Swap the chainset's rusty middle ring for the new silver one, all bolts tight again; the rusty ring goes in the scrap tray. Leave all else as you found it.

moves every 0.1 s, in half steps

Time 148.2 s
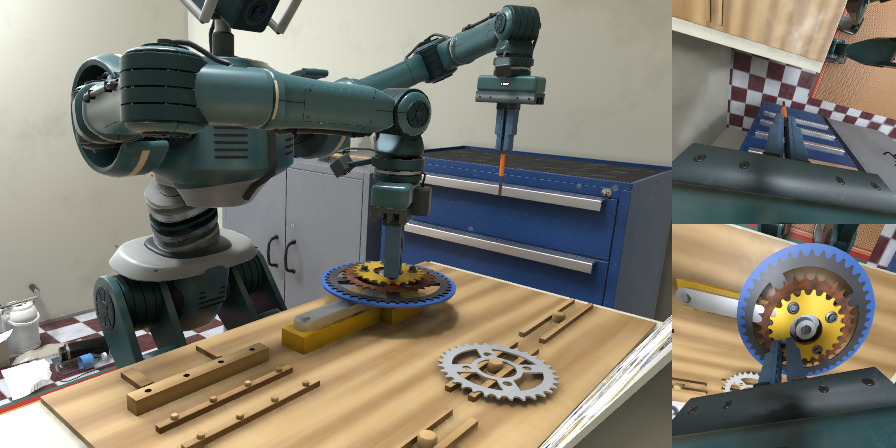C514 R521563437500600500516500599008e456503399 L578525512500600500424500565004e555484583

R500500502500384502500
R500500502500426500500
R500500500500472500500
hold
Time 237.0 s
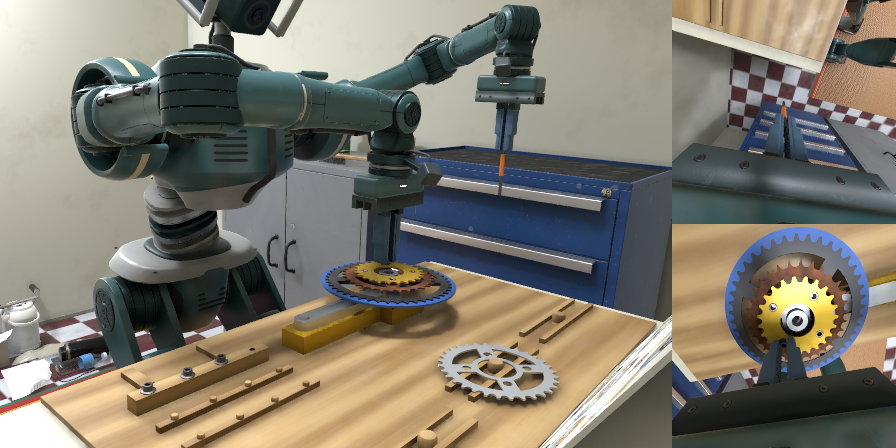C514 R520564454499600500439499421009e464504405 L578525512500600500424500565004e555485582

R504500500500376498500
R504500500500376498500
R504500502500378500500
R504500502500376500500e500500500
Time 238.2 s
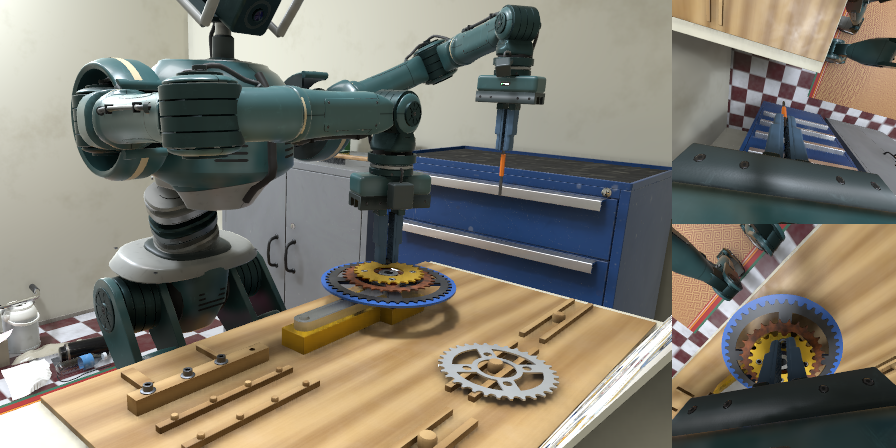C514 R521564454500600500590500544009e465509404 L578525512500600500424500565004e555485582

R500500504500376500500
R500500504502376502500
R500500504502376502500
R500500504500376500500
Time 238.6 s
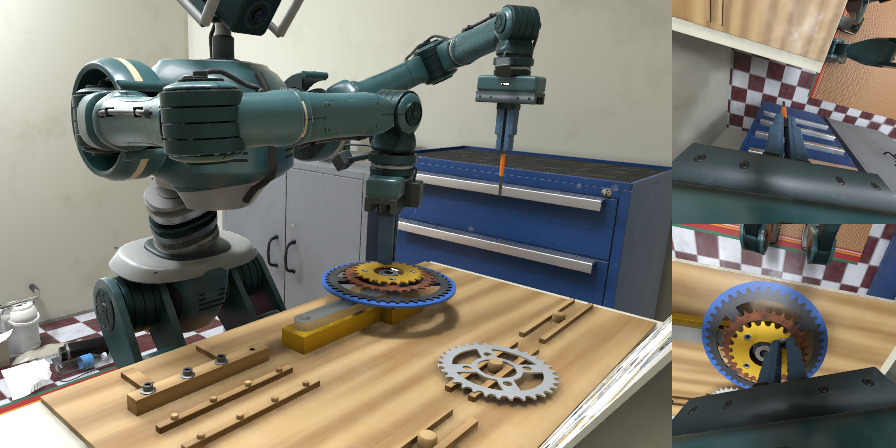C514 R521564454500600500522500598009e465511404 L578525512500600500424500565004e555485582

R498500504500376500500
R498500502500384500500e502496502
R498500502500426500500
R500500500500470500500
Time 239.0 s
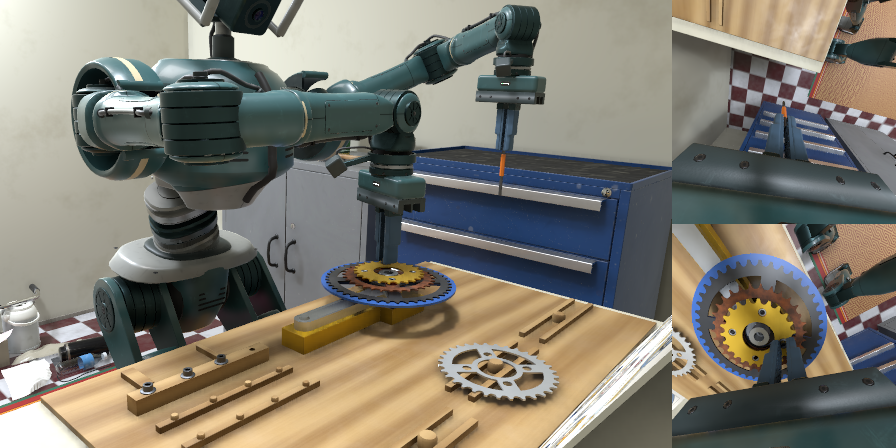C514 R521564454500600500449500586009e465511404 L578525512500600500424500565004e555484582

hold
hold
R500500500500508500506
R500500500500520500500
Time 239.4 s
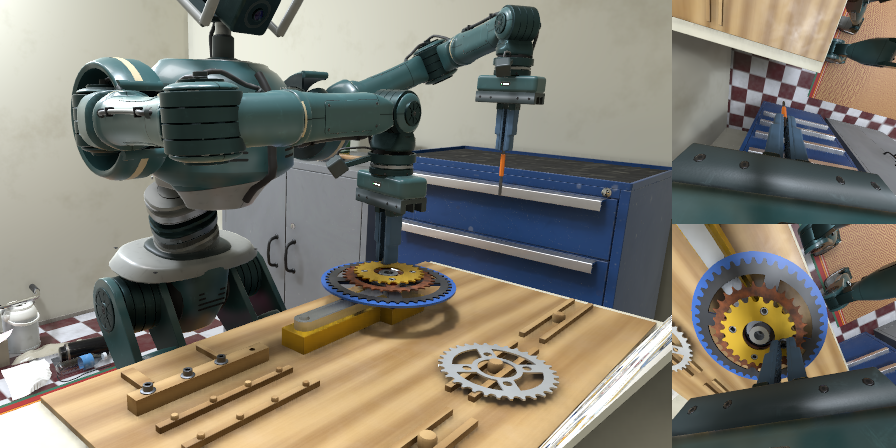C514 R521564454500600500448500585013e465511404 L578525512500600500424500565004e555484582

R500500500500558500500
R500500500500596500500
R500500500500618500500
R500500500500622500500
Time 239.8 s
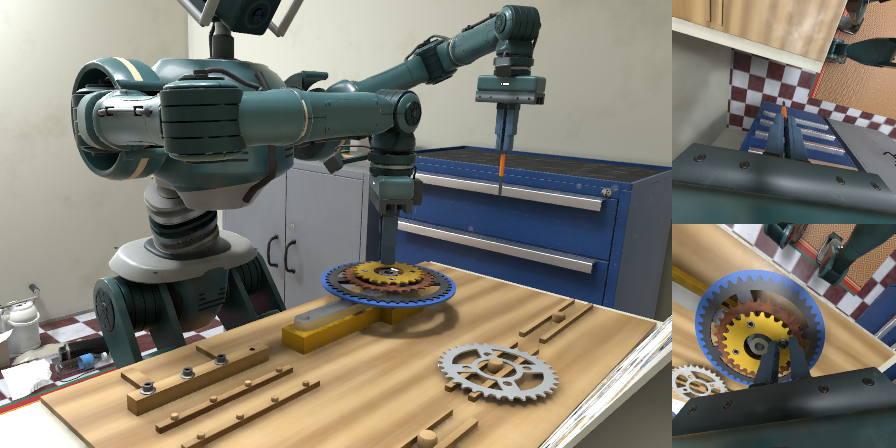C514 R521564454500600500505500600015e465510404 L578525512500600500424500565004e555484582

R500500500502624500500
R500500500502624500500
R498500500500622500500
R500500500500622500500
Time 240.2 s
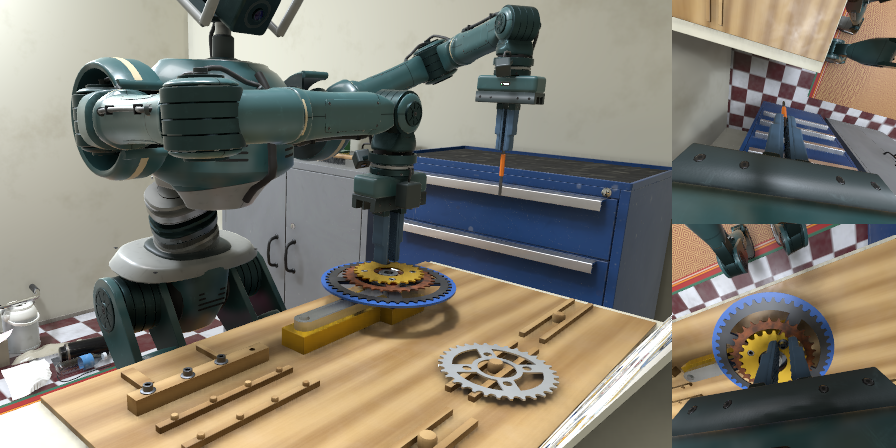C514 R521564454500600500581500559015e465510404 L578525512500600500424500565004e555484582

R500498502500622498500
R500498500500624498500
R500500500500622500500e498486500
R500500500500622500500
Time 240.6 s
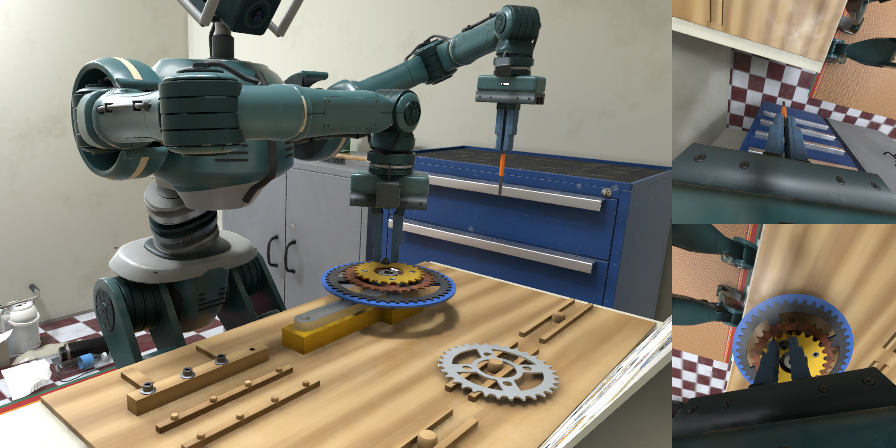C514 R521564454500600500597500475015e465508404 L578525512500600500424500565004e555485582

R500500500500622500500
R500500500500622500500
R500500500500624500500
R500500500500622498500
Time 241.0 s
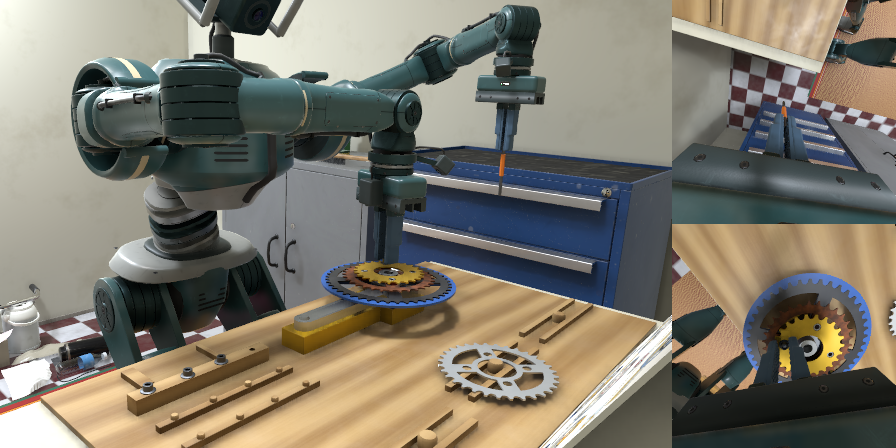C514 R521564454500600500551500414015e465506405 L578525512500600500424500565004e555485582

R500500500500622498500
R500500500500624500500
R500500500502622500500
R500500500500622500500
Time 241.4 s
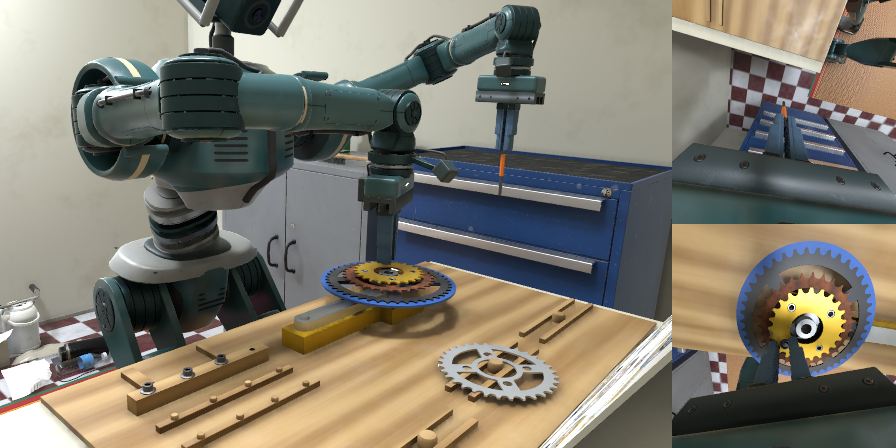C514 R521564455500600500456500410015e464505405 L578525512500600500424500565004e555485582

R500500500500622500500
R500500500500622500500e498482502
R500500500500622500500
R500500500500624500500
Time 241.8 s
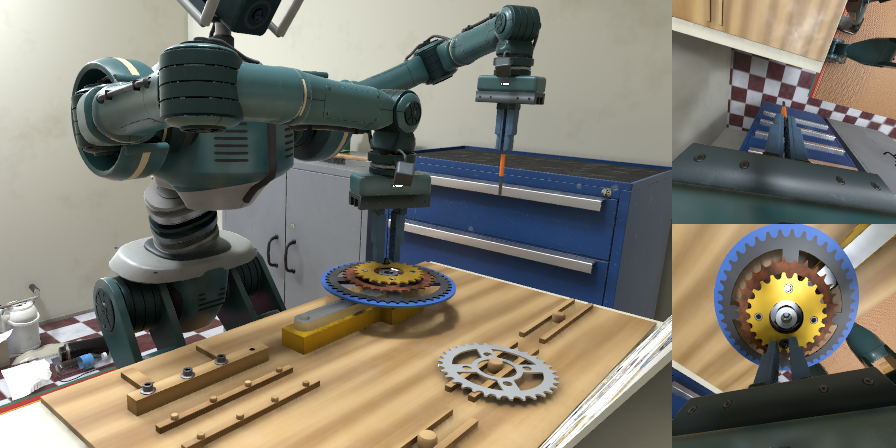C514 R521564454500600500403500477015e464502405 L578525512500600500424500565004e555485582

R500500500500622500500
R500500500500614498500
R500500500500574500500
R500500500500528500500
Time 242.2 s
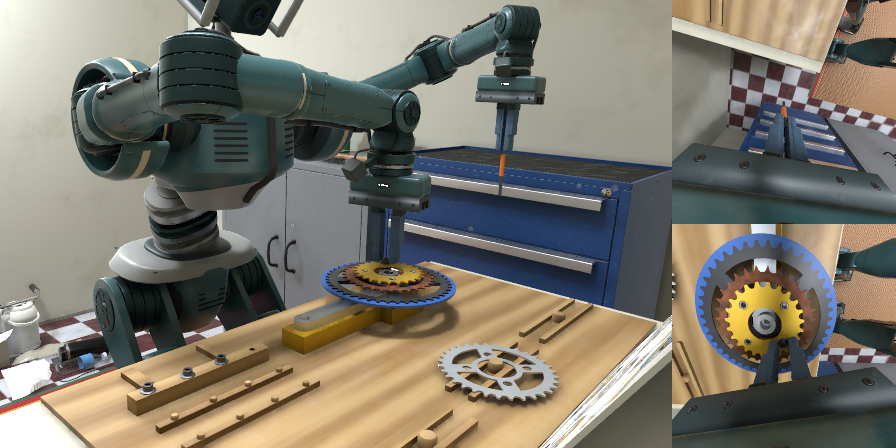C514 R521564455500600500413500550015e464500406 L578525512500600500424500565004e555485582

hold
R500500500500500500500
R500500500500492500493
R500500500500450500500
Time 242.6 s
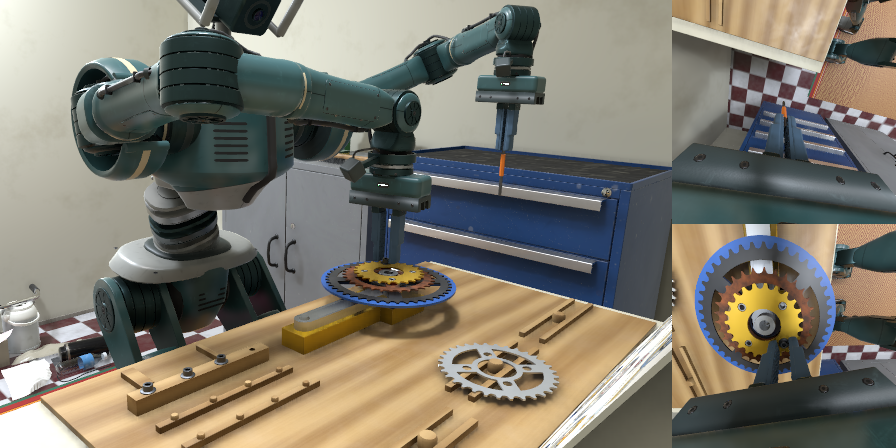C514 R521564455500600500413500550013e464500406 L578525512500600500424500565004e555485582

R500500500500404500500
R500500498500382500500
R500500498500376500500
R502500498500376500497
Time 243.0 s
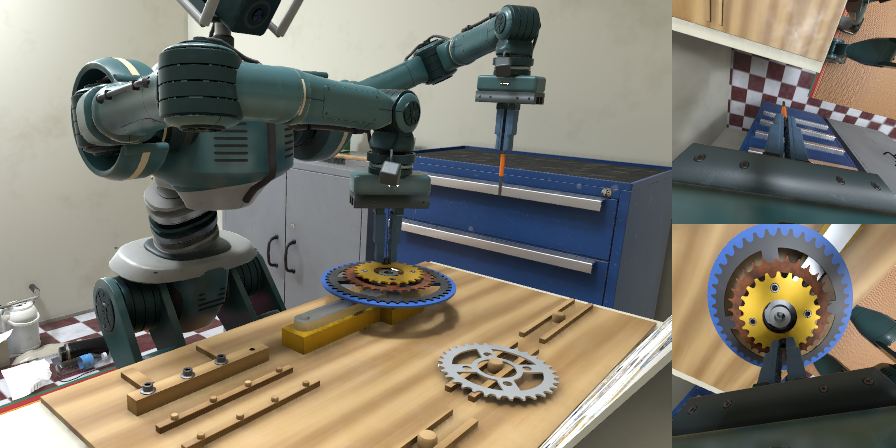C514 R520564455500600500403500475009e464502405 L578525512500600500424500565004e555485582

R502500498498376500506
R502500500498378500500
R504500500500376500500
R504500500500376500500
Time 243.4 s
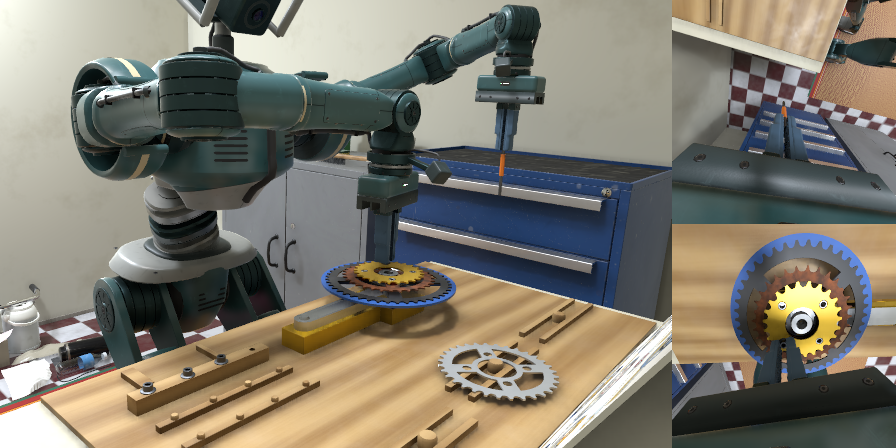C514 R520564454499600500459499409008e465505405 L578525512500600500424500565004e555485582

R504500500500376498500e498502498
R504500502500376498500
R504500502502376498500
R504500502502376500500
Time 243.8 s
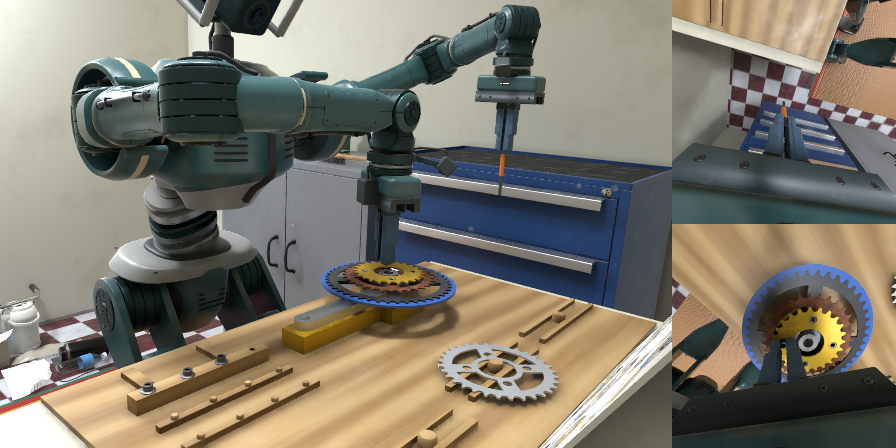C514 R520564454499600499545500411008e464506404 L578525512500600500424500565004e555485582

R504498504502376500500
R504498504500376498500
R504498504502376498500
R502498504502376500500
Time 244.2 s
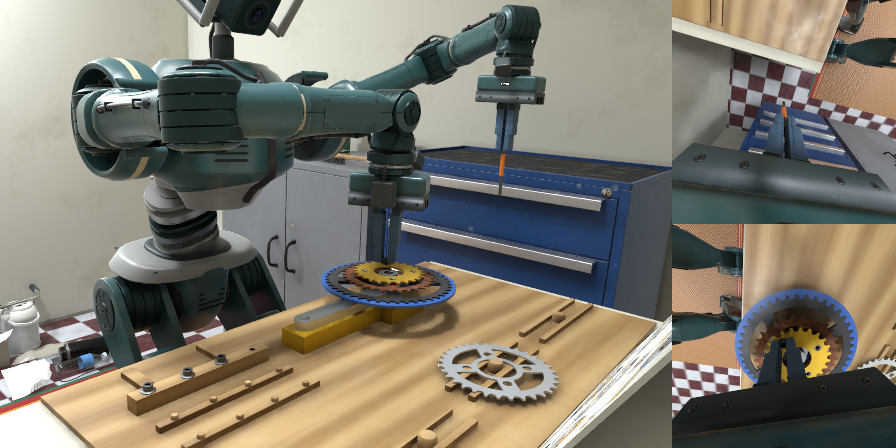C514 R520564454500600500598500479009e464508404 L578525512500600500424500565004e555485582

R502498506500376500500
R502498506500376500500
R500498506502376500500
R500498504502376500500
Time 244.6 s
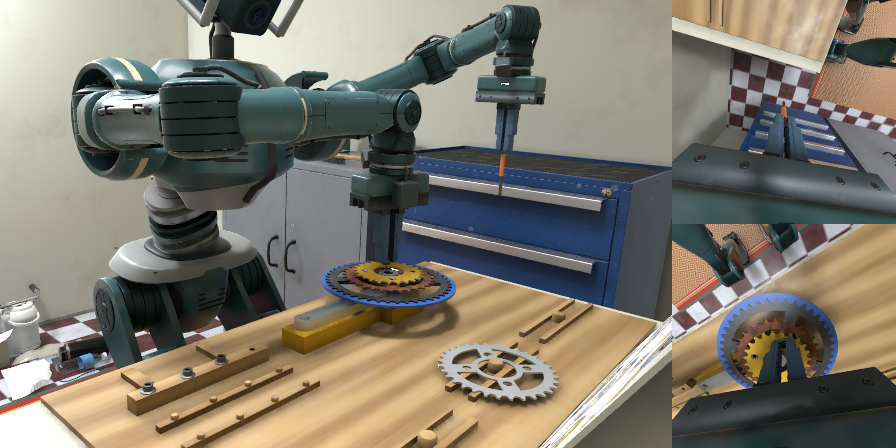C514 R521564454500600500578500563009e465510404 L578525512500600500424500565004e555485582

R500498504500376500500e500500500
R500498504500374502500
R498498504500374502500
R498498502500376500500
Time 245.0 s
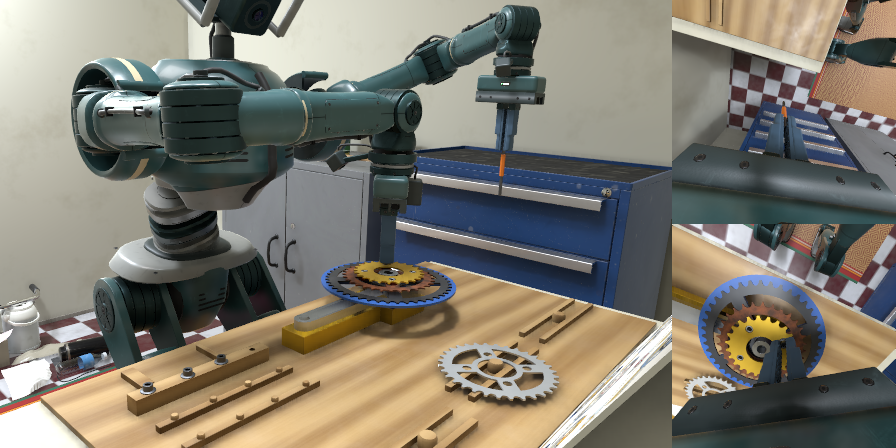C514 R521564454500600500510500599009e465511404 L578525512500600500424500565004e555485582

R498498502500384500500
R500498502500426500500
hold
R500500500500496500500
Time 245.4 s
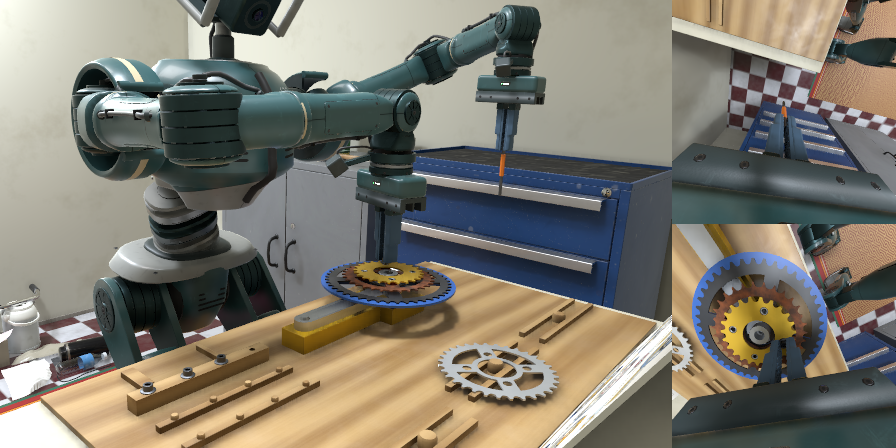C514 R521563454500600500447500585008e465512404 L578525512500600500424500565004e555485582

hold
R500498500500500500510
R500498500500506500506
R500500500500518500500
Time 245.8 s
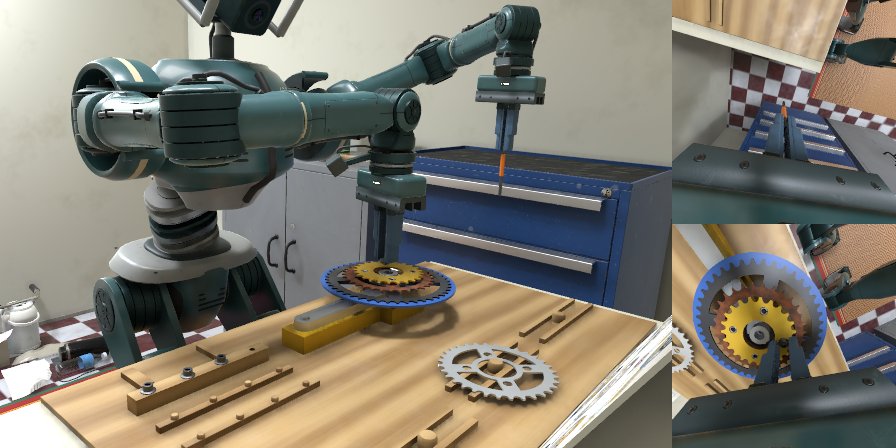C514 R521563454500600500450500586014e465511404 L578525512500600500424500565004e555485582

R500500500500558500500
R500500500500598500500
R500500500500618500500
R500500500500622500500e502490502
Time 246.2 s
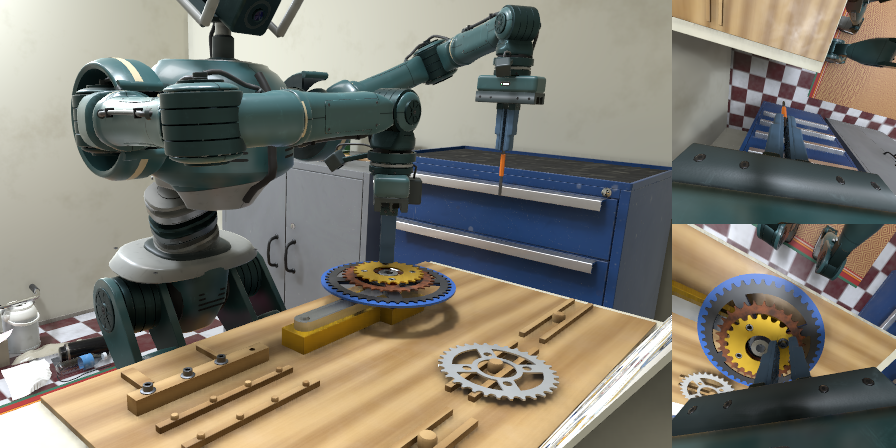C514 R521563454500600500516500599014e465511404 L578525512500600500424500565004e555485582

R500500500500622500500
R500500500500622500500
R500502500502622500500
R500500500502624498500
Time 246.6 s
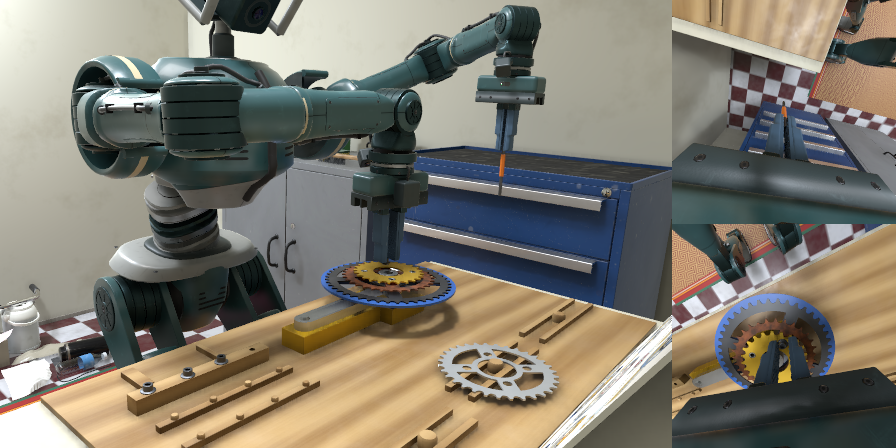C514 R521563454500600500586500550014e465510404 L578525512500600500424500565004e555484582

R498500500500624500500
R500500500500622500500e500488502
R500500500500624500500
R500500500500622498500
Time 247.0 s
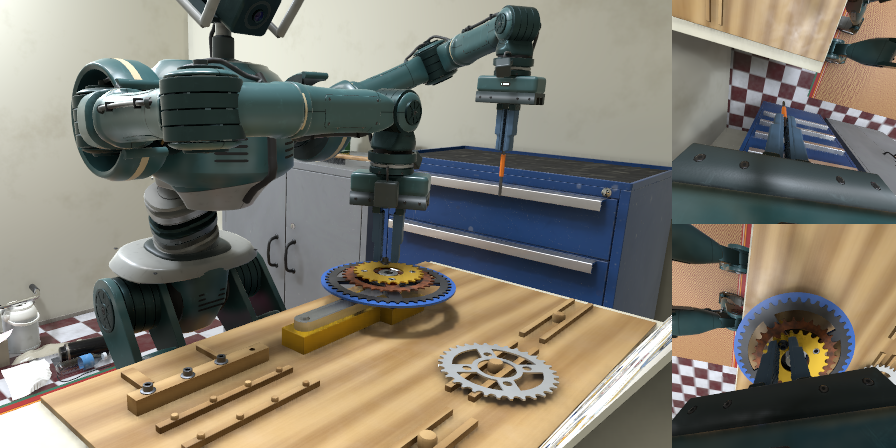C514 R521563454500600500593500464014e465508405 L578525512500600500424500565004e555485582

R500500500500622500500
R500500500500622500500
R500498500500624500500
R500500500500622498500
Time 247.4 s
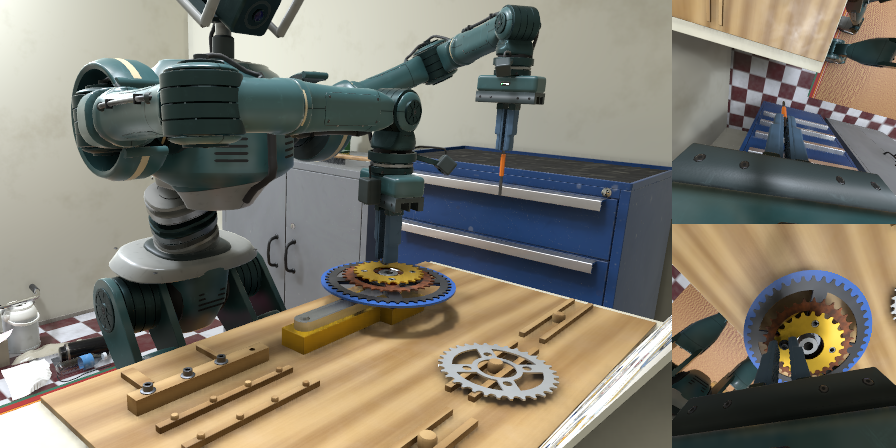C514 R521563454500600500532500405014e465506405 L578525512500600500424500565004e555485582

R500500500500622498500
R500500500500624500500
R500500500502624500500
R500500500502622500500e498482502
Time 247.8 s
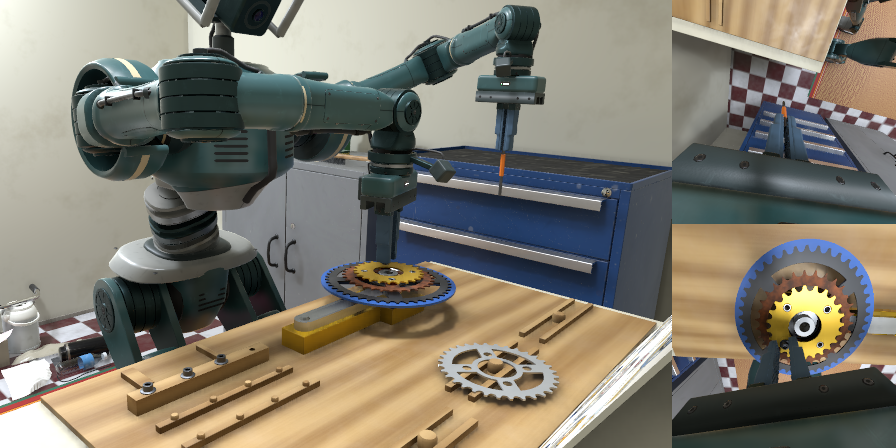C514 R521563454500600500447500415014e464505405 L578525512500600500424500565004e555485582

R500500500500622500500
R500500500500624500500
R500500500500622500500
R500500500500622500500
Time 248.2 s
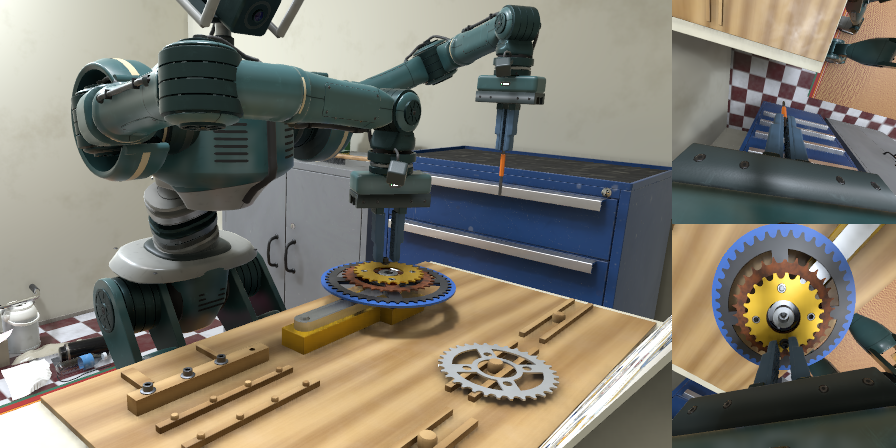C514 R521563454500600500401500488014e464502405 L578525512500600500424500565004e555485582

R500500500500622500500
R500500500500616500500
R500500500500574500500
R500500500500528500500
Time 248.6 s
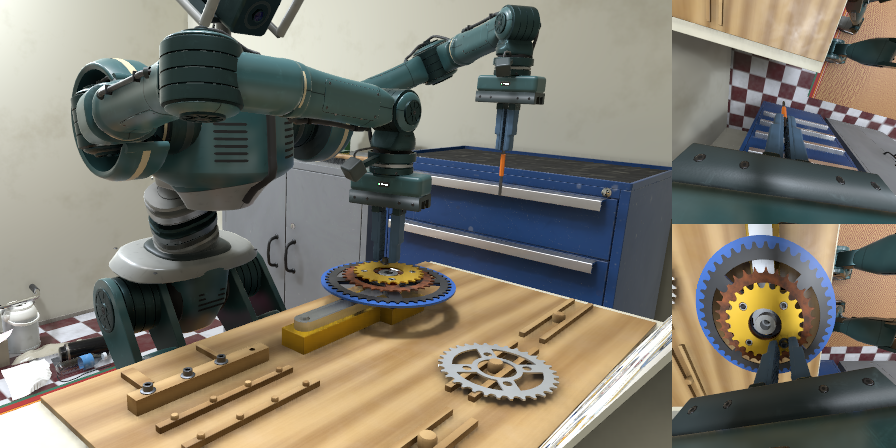C514 R521563455500600500414500551014e464499406 L578525512500600500424500565004e555485582

hold
hold
R500500500500450500493
R500500500500400500500
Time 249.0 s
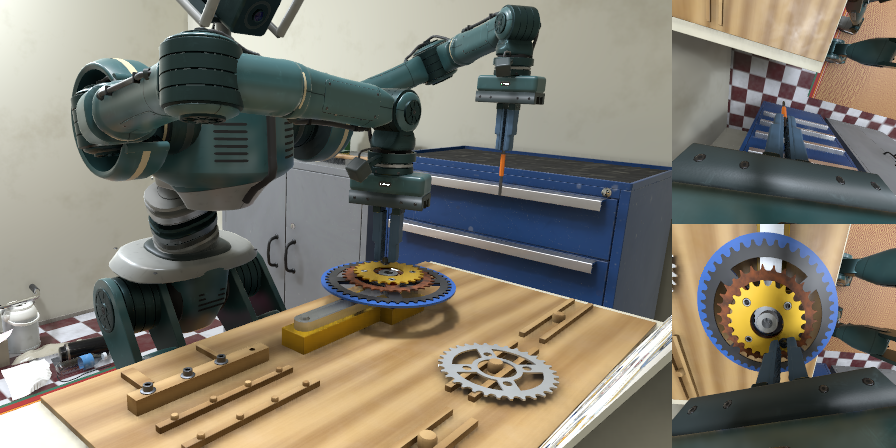C514 R520563455500600500405500530009e464500406 L578525512500600500424500565004e555485582

R500500500500378500500
R502500498500376500500
R502500498500376500500
R502500500500376500497
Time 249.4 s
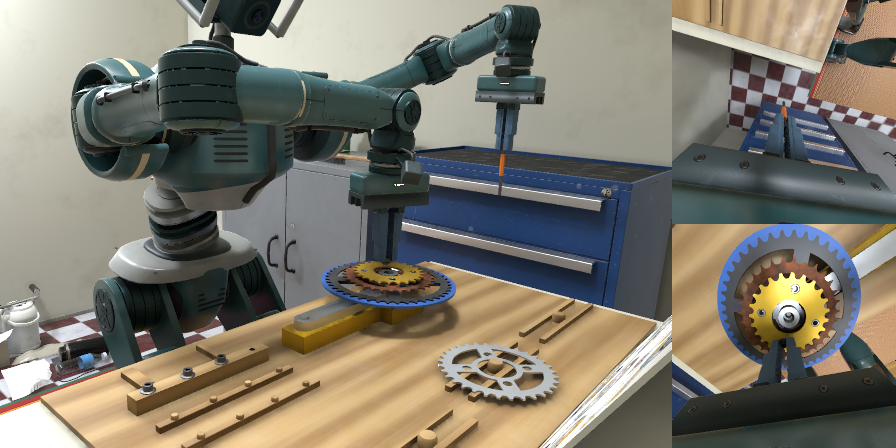C514 R520563454499600500417500445009e464503405 L578525512500600500424500565004e555485582

R502500500500376500500
R502500500500376498500
R504500500500376498500
R504500500500376498500
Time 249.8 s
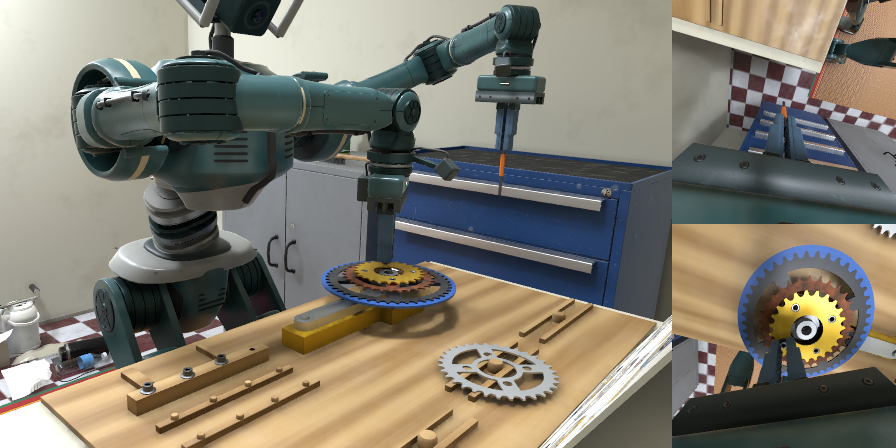C514 R520563454500600500479500402009e464506404 L578525512500600500424500565004e555485582

R504500502500376500500e500500500
R504500502500376500500
R504500502500376498500
R504500504500376498500
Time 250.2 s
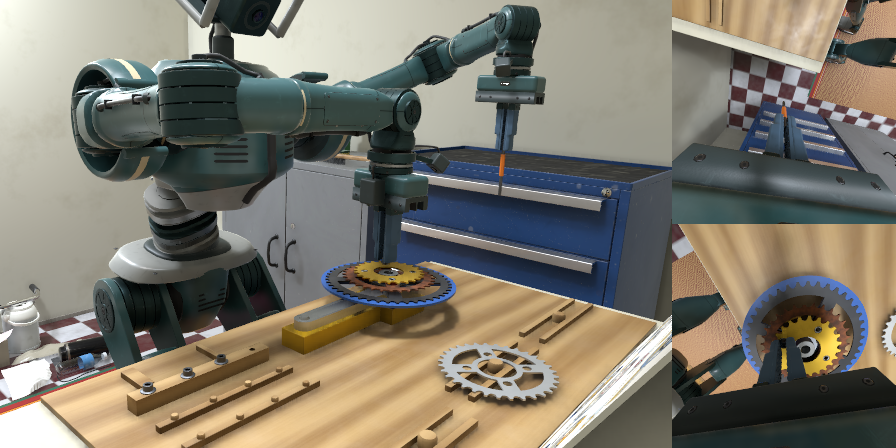C514 R520563454500600500572500430009e464507404 L578525512500600500424500565004e555485582

R504500504500376498500
R502500504502376500500
R502500504502376500500
R502500504502374500500
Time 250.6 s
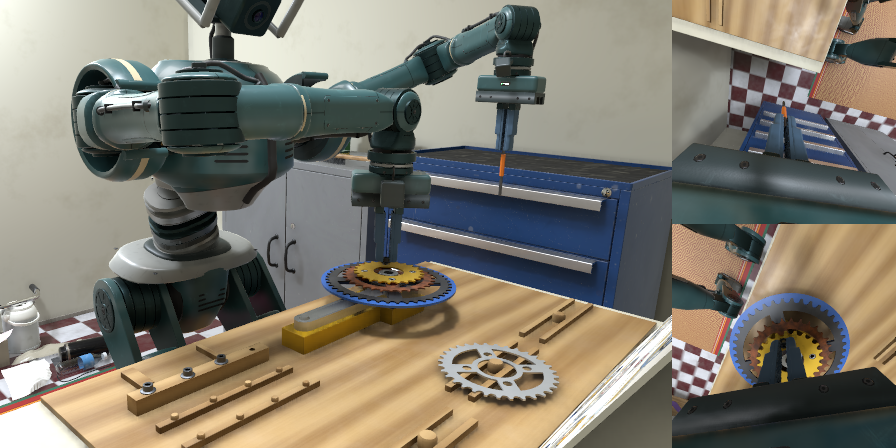C514 R520563454500600500599500512009e464509404 L578525512500600500424500565004e555485582

R502500504500376500500
R500500504500376500500
R500500504500376500500
R500498504500376502500
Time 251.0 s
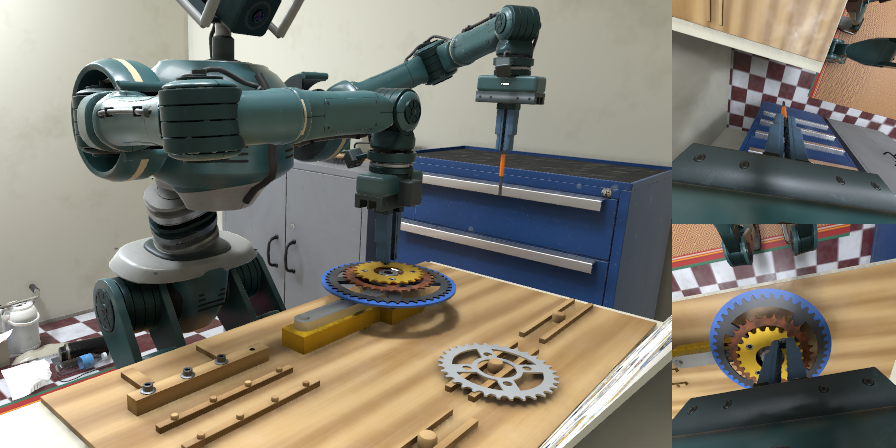C514 R521563454500600500552500585009e465510404 L578525512500600500424500565004e555485582

R500498504500376502500e500498500
R500498504500376500500
R500498502500376500500
R498498502500384502500
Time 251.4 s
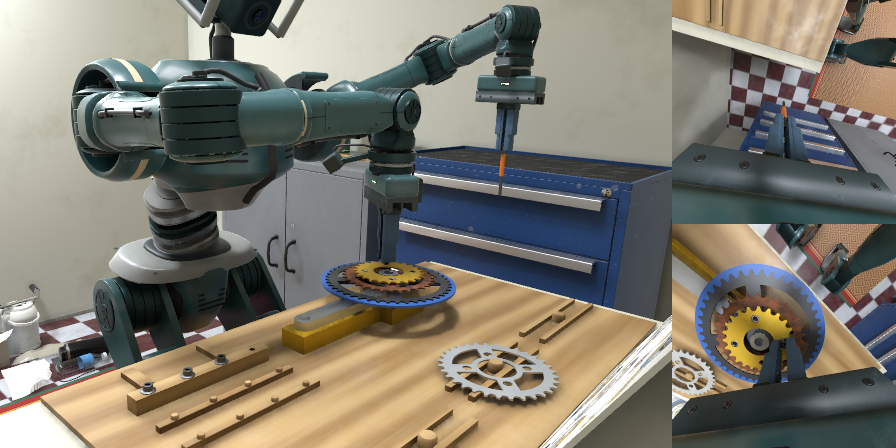C514 R521563454500600500467500594009e465511404 L578525512500600500424500565004e555485582

R498500502500426502500
R500500502500472500500
hold
hold
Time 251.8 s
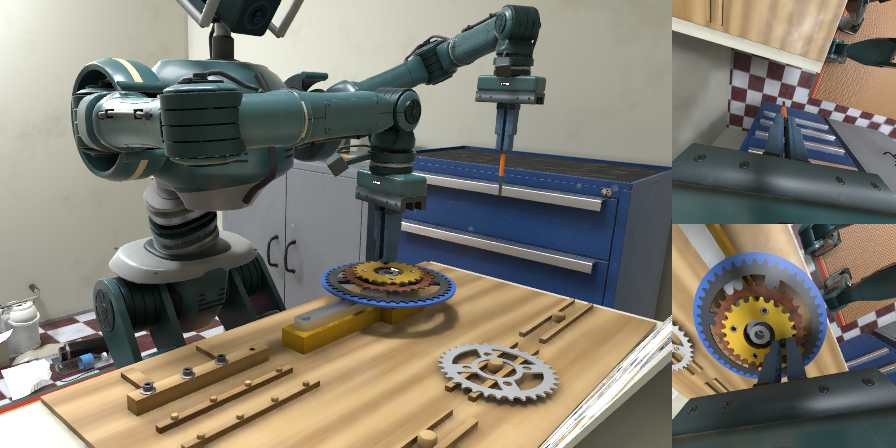C514 R521563454500600500447500585009e465511404 L578525512500600500424500565004e555485582

R500500500500506500506
R500500500502518500500
R500500500502558500500
R500500500500598500500
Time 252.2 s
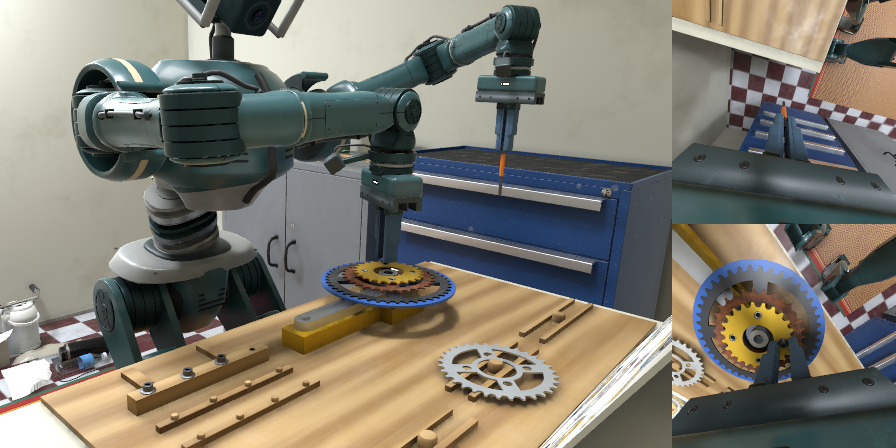C514 R521563455500600500463500593015e465511404 L578525512500600500424500565004e555485582

R500500500500618500500
R500498500500622500500
R500500500500622500500
R500500500500622500500
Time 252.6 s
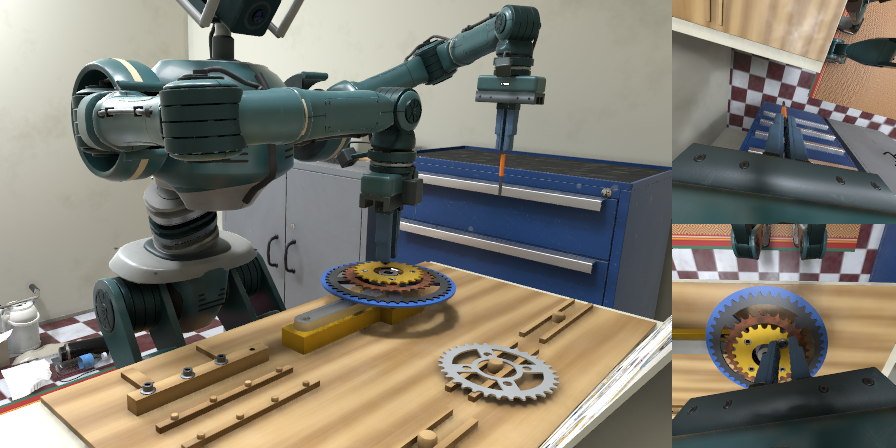C514 R521563455500600500556500583015e465510404 L578525512500600500424500565004e555485582

R500500500500624500500
R500500498500624500500e496488498
R500500500500622498500
R500500500500622498500
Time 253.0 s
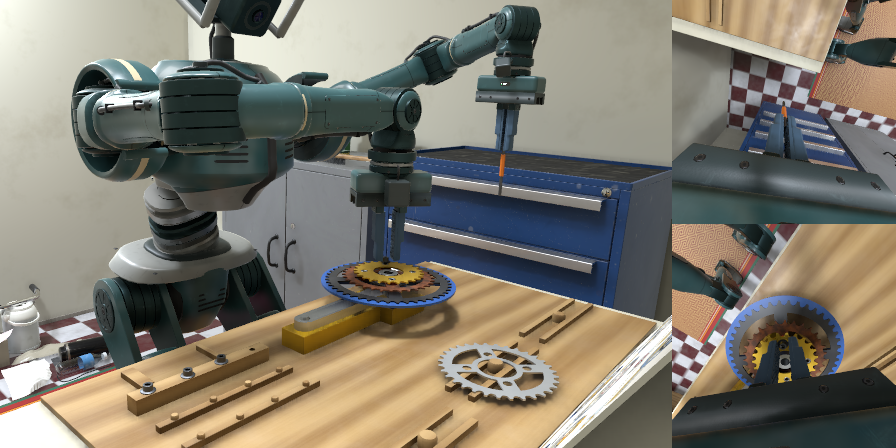C514 R521563455500600500600500509015e465508404 L578525512500600500424500565004e555485582

R500500500502622500500
R500500500502624500500
R500500500500622500500
R500500500500622500500
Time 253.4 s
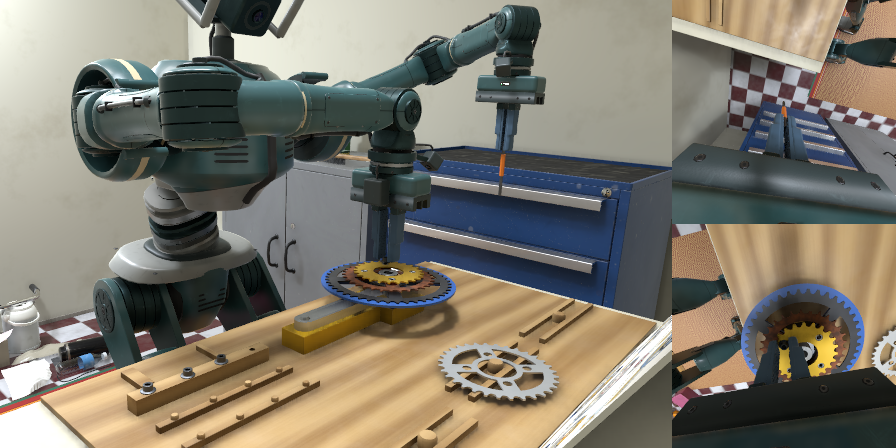C514 R521563455500600500570500428015e465507405 L578525512500600500424500565004e555485582

R500500500500622500500
R500500500500624500500
R500500500500622500500
R500500500500622500500
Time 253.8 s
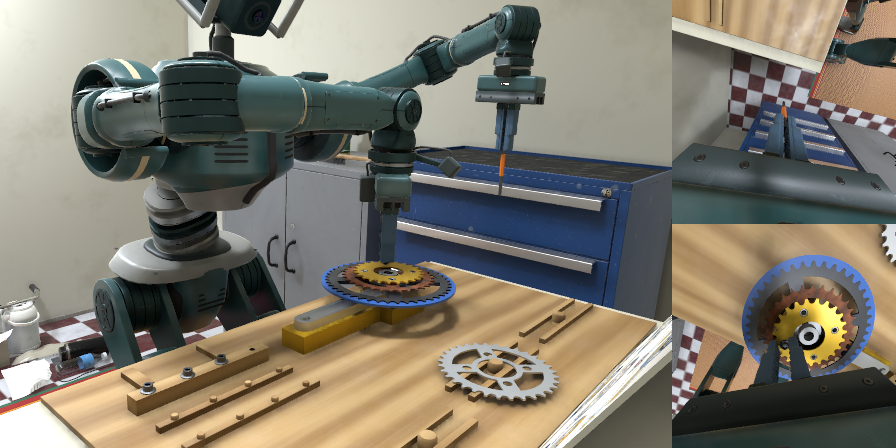C514 R521563454500600500489500401015e465506405 L578525512500600500424500565004e555485582

R500500500500624500500e500486502
R500500500500624500500
R500498500500622498500
R500500500500622500500
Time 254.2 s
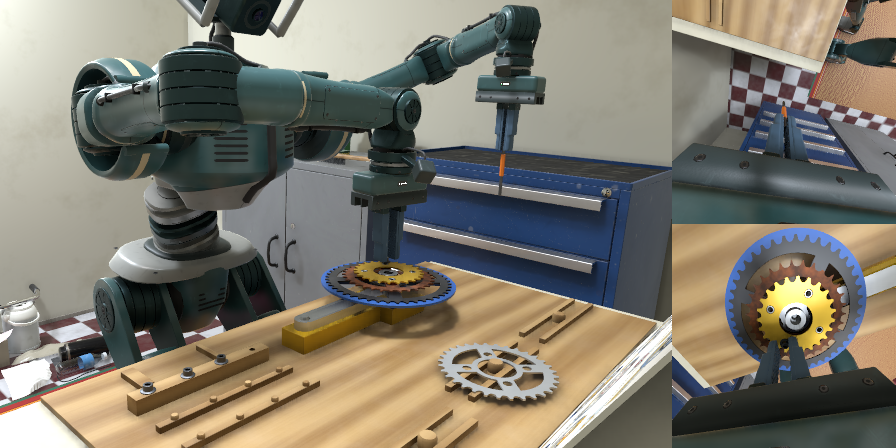C514 R521563454500600500416500446015e464503405 L578525512500600500424500565004e555485582

R500500500500624500500
R500500500500622500500
R500500500500622500500
R500500500500614500500e498484502
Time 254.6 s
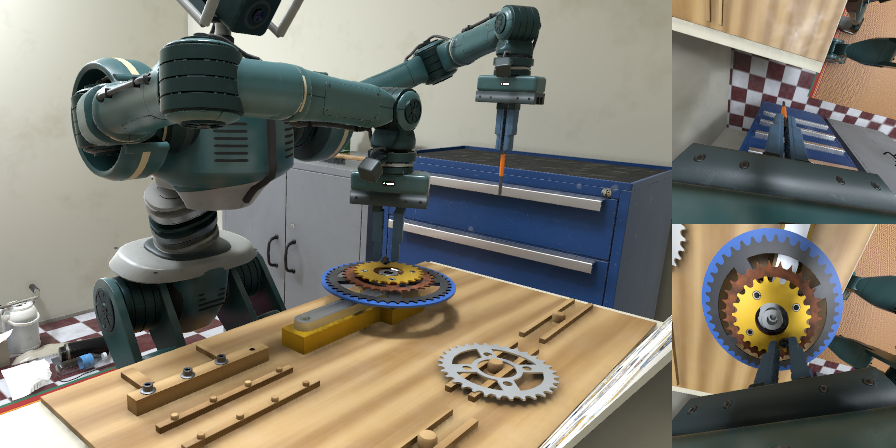C514 R521563454500600500405500531015e464501405 L578525512500600500424500565004e555485582

R500500500500574500500
hold
hold
hold
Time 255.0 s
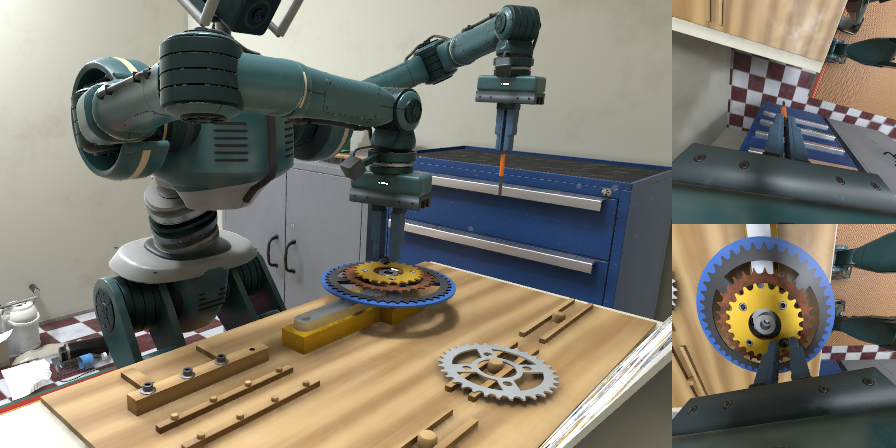C514 R521563454500600500414500551015e464499406 L578525512500600500424500565004e555484582

R500500500500450500485
R500500500500402500500
R500500498500378500500
R500500498500376500500
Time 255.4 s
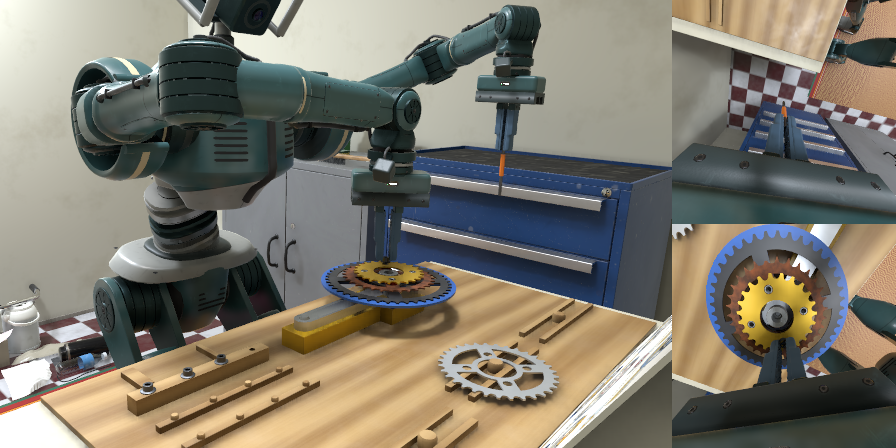C514 R520563455500600500401500486008e464502405 L578525512500600500424500565004e555485582

R502500498500376500500
R502500498500376500500
R502500500500376498500
R502502500500376498500e500502500
